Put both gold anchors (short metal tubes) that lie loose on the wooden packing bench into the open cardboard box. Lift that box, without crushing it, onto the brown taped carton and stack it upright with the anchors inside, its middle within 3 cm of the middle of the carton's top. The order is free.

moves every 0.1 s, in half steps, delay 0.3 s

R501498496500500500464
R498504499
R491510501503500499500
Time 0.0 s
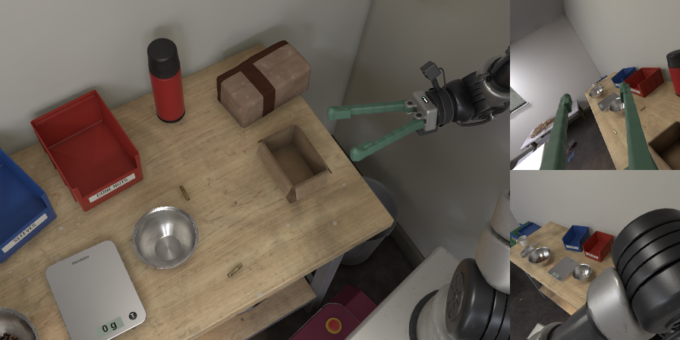C562 R542725394404507472475532591096e611640379

R480524504506498496500
R464538507506496494500
R447552512510496491500
R439564513512494489500
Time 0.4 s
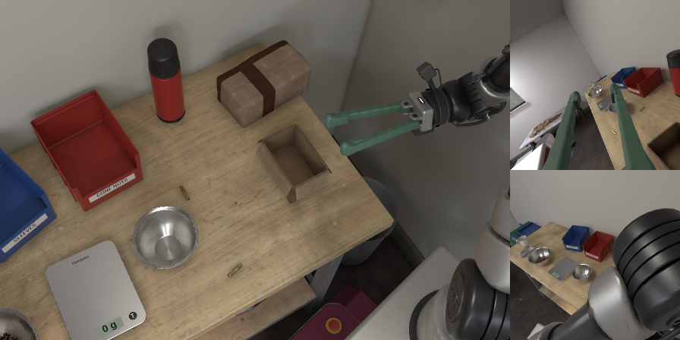C562 R539728395405509471475531592060e609641381

R434568513513494487500
R432570515513494487500
R432570515513494487500
R430572514515494488500
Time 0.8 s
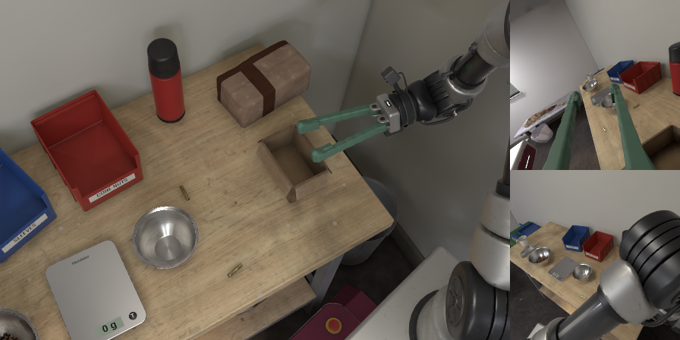C562 R525742398407518467472526593060e601648389

R430572514515494488500
R432570515515494488500
R433568515515494488500
R432570515515494488500
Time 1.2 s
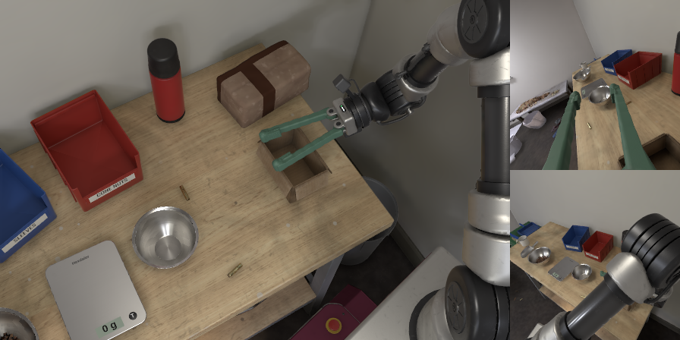C562 R509758402411529464468519593060e589657396

R432570515515494488500
R432568515515494488500
R433570515515492488500
R434572513515492488500
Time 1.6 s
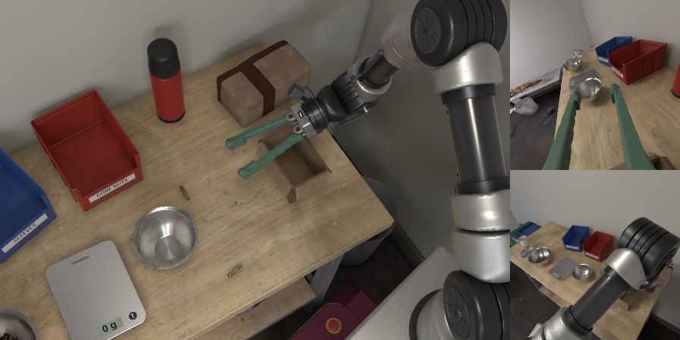C562 R494774406417540462464512592060e576667400

R441572512515492488500
R451570507514492490500
R464564500514492490500
R474560495514494490500
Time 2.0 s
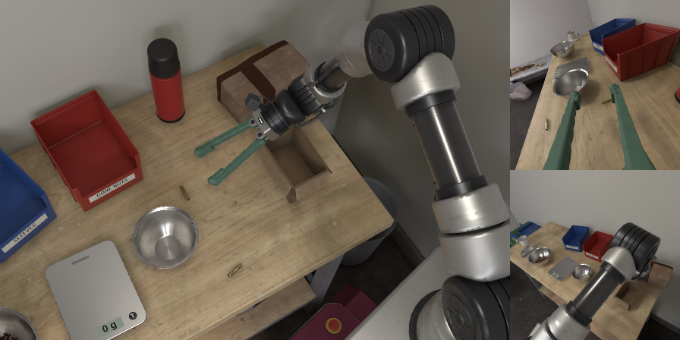C562 R479790410424551461458506590060e561679401

R484548492511496493500
R494532492508496496500
R501514496505498498500
hold
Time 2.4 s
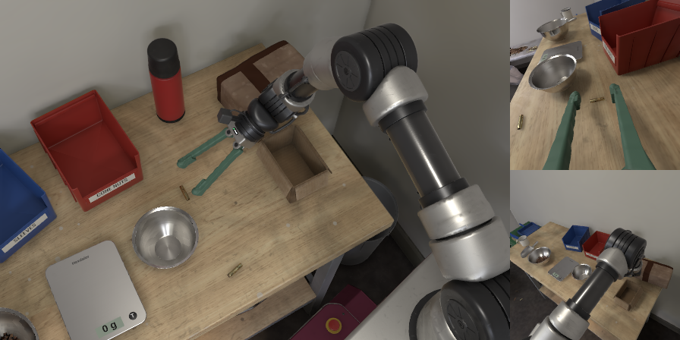C562 R472803410430559461452501588060e552688400

R501498498
hold
hold
R503498497
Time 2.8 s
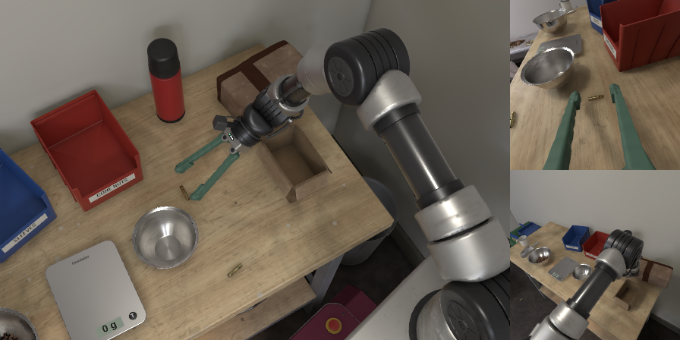C562 R471805410431561461451500587060e551689400

hold
R506496496
hold
R504496495
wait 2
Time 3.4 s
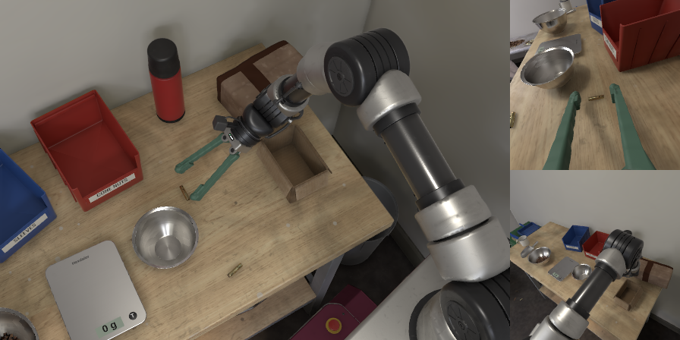C562 R472805409431561462451500587060e551689400

hold
R501500498
R499504497
R499508497500502500500
R499508497
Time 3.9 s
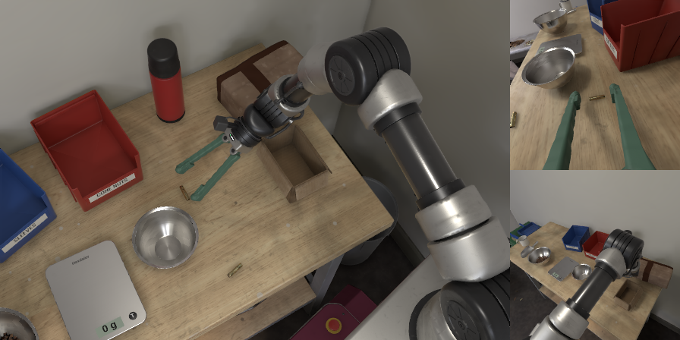C562 R472805409431561462451500587060e551689400

R499506496
R499506496500502500488
R498508495
R498508495
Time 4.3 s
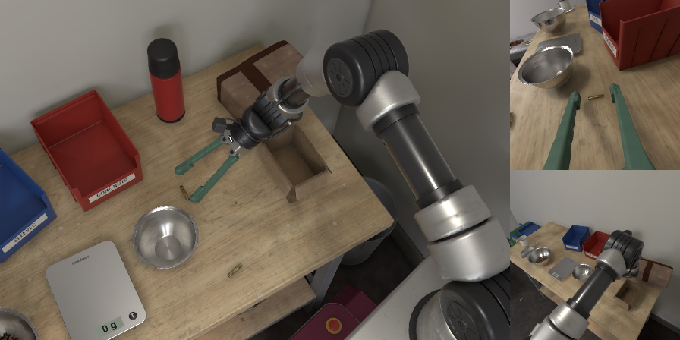C562 R471807409431561462452500588060e551690400

R498508495
R499508496502502501500
R499506496
R498506495
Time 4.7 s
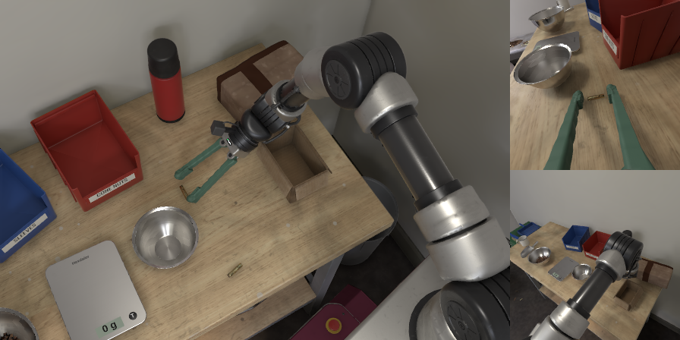C562 R470809409431561462453501588048e550692400

R498508495
R498508493
R500506494
R499506496
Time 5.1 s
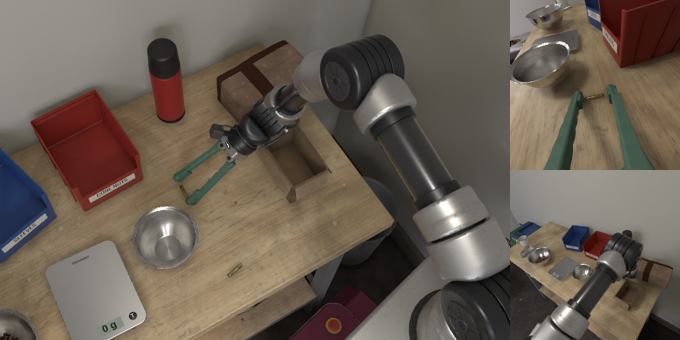C562 R469812408430562463453500588048e550694400

R503498497
hold
hold
hold
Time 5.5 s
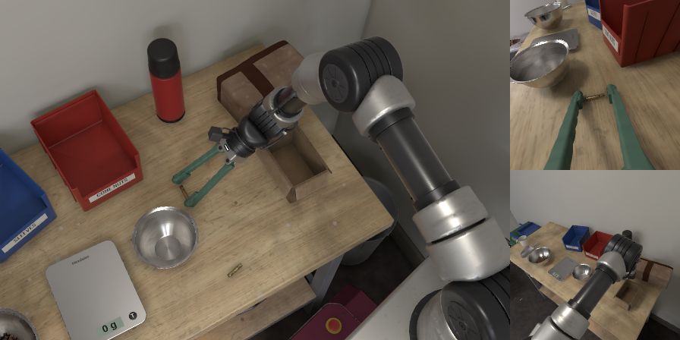C562 R469812408430561463453500588048e550694401

hold
hold
R503500499499500502460
R503500499499500502460
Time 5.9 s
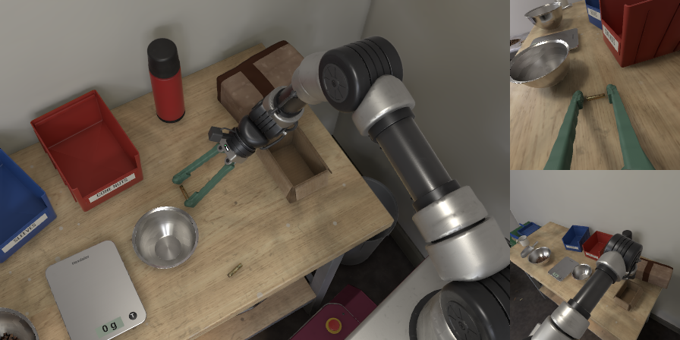C562 R469812408430562463453500588048e550694401

R503502499500500500460
R501502496500500500490
R503502497500500500464
R503500497
R503494497500504500500
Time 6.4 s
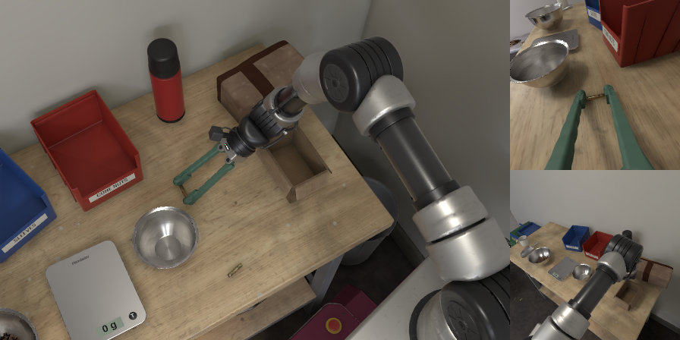C562 R469812408430561463453500588036e550695401

R507482498501510498500
R516460503500518500500
R529446508500524500500
R553442512500528500500
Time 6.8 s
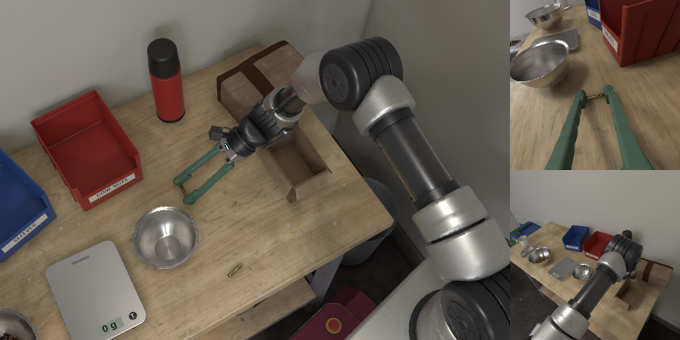C562 R469812408429561464455500589036e551693401

R573444515500530500500
R587452517498532499500
R593458517498530499500
R595460518500530500500e546466497
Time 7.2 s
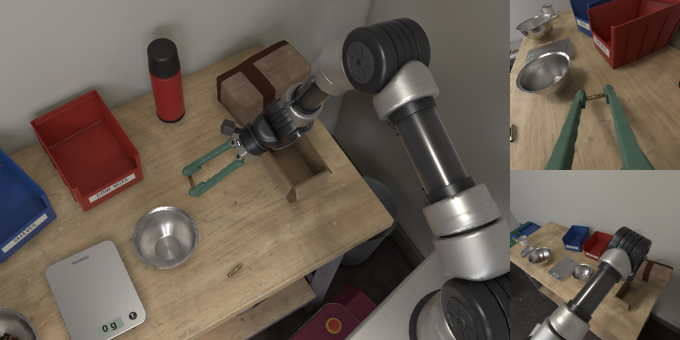C562 R478801410424562479473500596036e564678402

R593462517500532500500
R586468515498534499500
R576474513498534499500
R566480512500534500500
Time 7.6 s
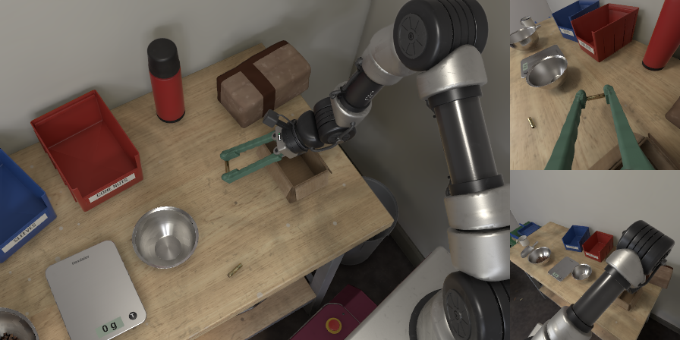C562 R498791415422562498498500600036e578665399

R556486509500534500500
R550492509499534497500
R544494509499536497500
R537496509500536500500
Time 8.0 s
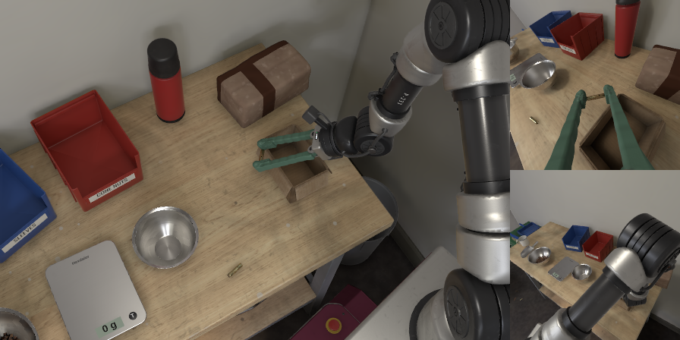C562 R514786418424562519524500597036e583658396

R532498505500536500500
R530502504501536498500
R528502505501534498500
R522502503499530497500
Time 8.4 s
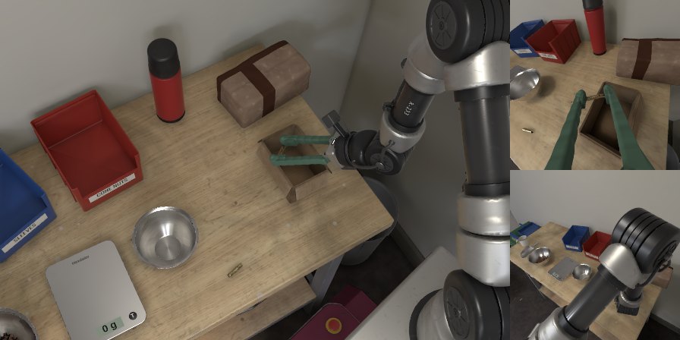C562 R523785421432563538549501587036e580656394

R517506500499524497500e448512493
R515508499498520499500e400512472
R515512499498520499500e351518447
R511510498499518497500e332528428
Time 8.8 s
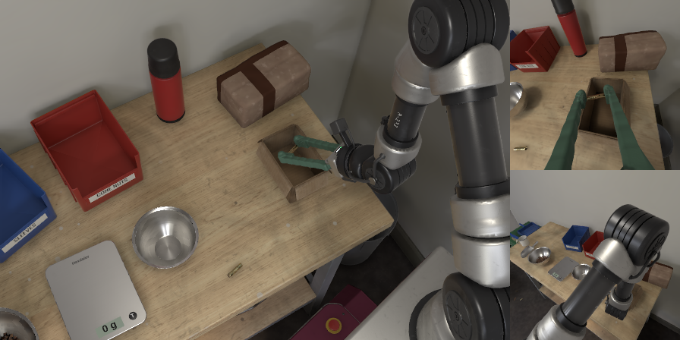C562 R528785422444564553569501573036e572657392

R508500501503516497500e332536411
R510504501503516497500e332556398
R511508499501516498500e340578388
R508500501503514499500e349596372
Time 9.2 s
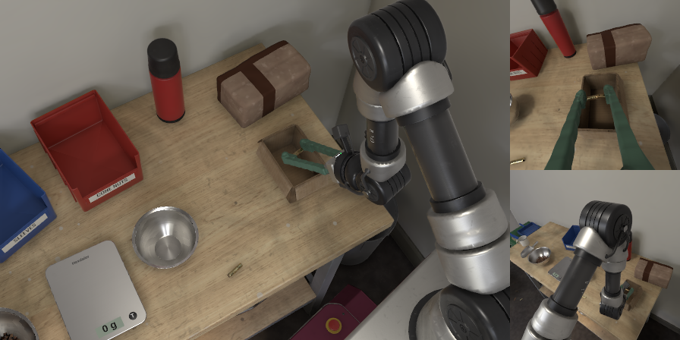C562 R530787422451565558578502563036e541661379

R510500501503516499500e356626353
R506498502504516499500e383638354
R499492502e437590406
Re479536463
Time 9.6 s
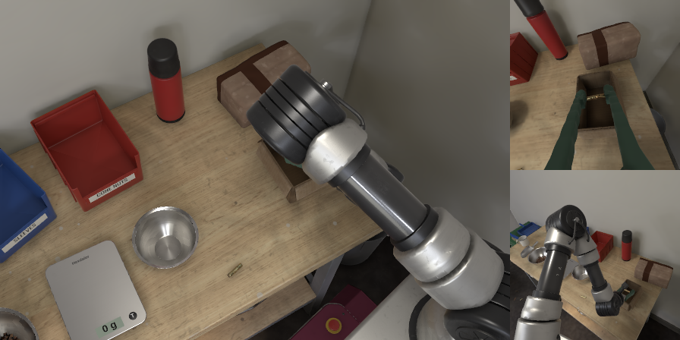C562 R532788422458566563584502555036e510680353

hold
hold
hold
hold
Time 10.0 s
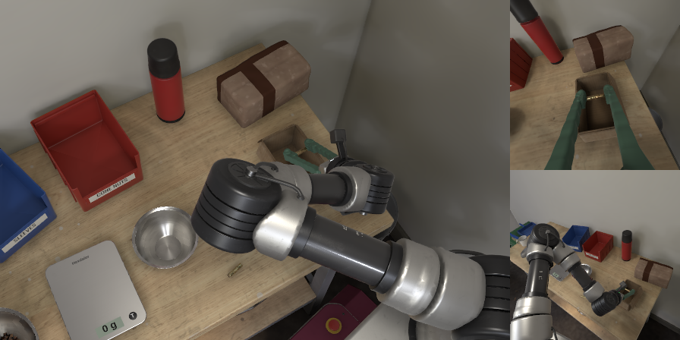C562 R531787423462564566587500550036e501691341

hold
R503502499
hold
hold
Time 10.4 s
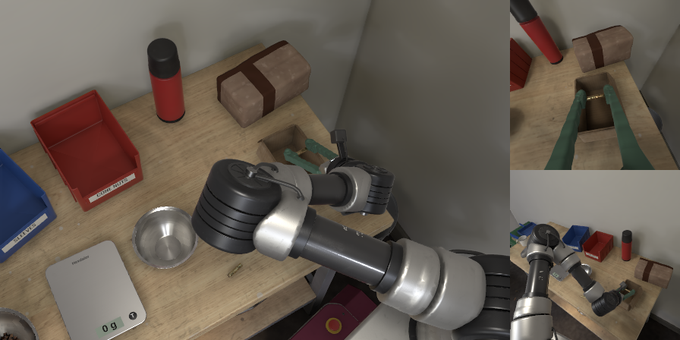C562 R532787423462564566587500550036e501691341

hold
hold
hold
hold
hold
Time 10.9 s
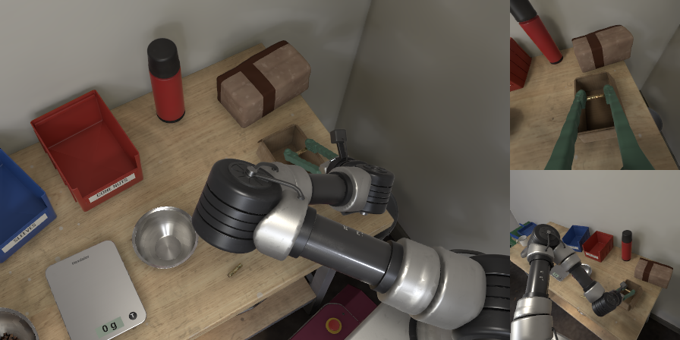C562 R531787423462564566587500550036e501692341

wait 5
R500508500e492530491
R497516503500498500500e482564477
R497520503e478588465
R497520503e480598455
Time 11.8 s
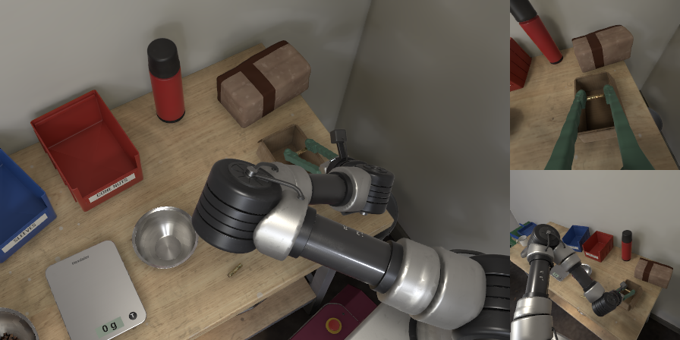C562 R531787423462564566587500550036e501692341

R500520506e483632439
R500518506e495672422
R495510502e506630441
Re505542479
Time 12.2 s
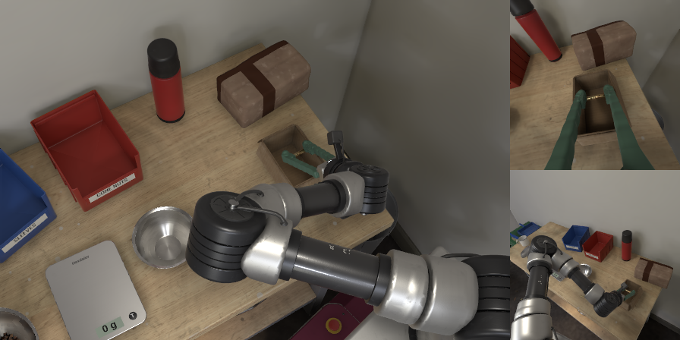C562 R530792424461565565586500551036e496716330

hold
R503500499500498500500
hold
hold
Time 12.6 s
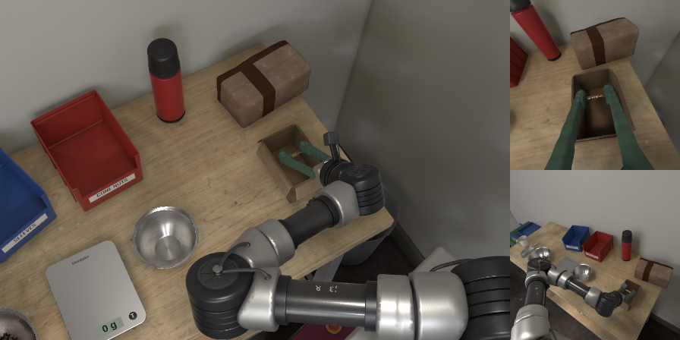C562 R529794425461564566586500551036e496732322

hold
hold
hold
hold
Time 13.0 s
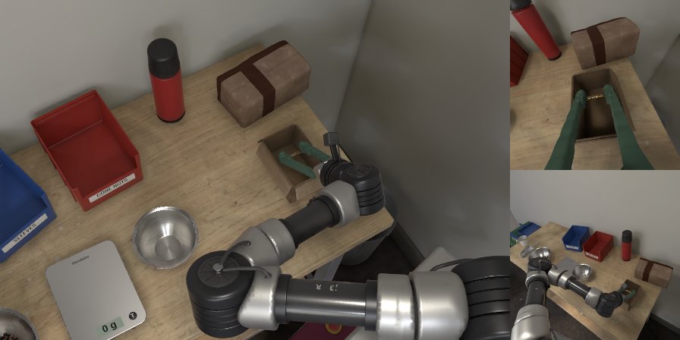C562 R529794425461565565586500552036e497732322

hold
hold
hold
hold
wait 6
